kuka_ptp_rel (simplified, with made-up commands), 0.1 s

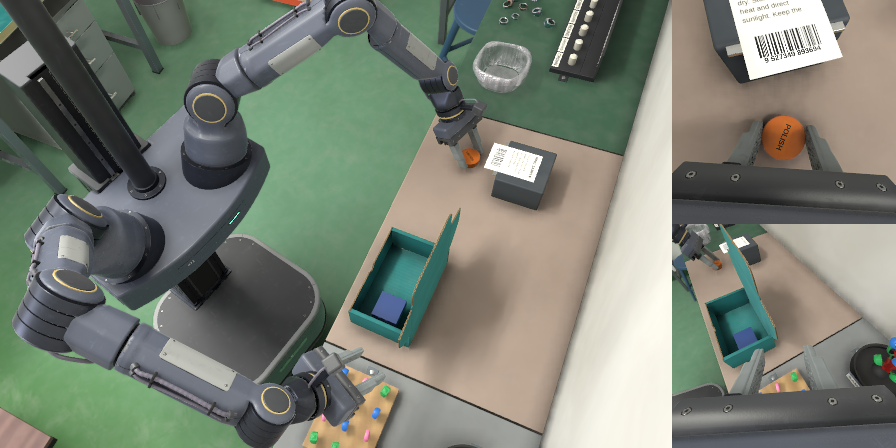R joints 5 51 9 66 27 54 88, 647 -63 231, 19 74 -64, 97 -25 0, 46. L joints 37 49 -20 81 59 32 73, 500 549 20, 51 -7 -86, -15 -99 0, 48. Torso joints 578. Base. Camera 851 -248 1179, -38 34 -86, 79 61 -10

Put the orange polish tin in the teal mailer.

L: PTP_REL {A1 -0.44, A2 -0.58, A3 -0.40, A4 0.22, A5 -0.38, A6 0.31, A7 0.60}
L: GRIP(46.0)
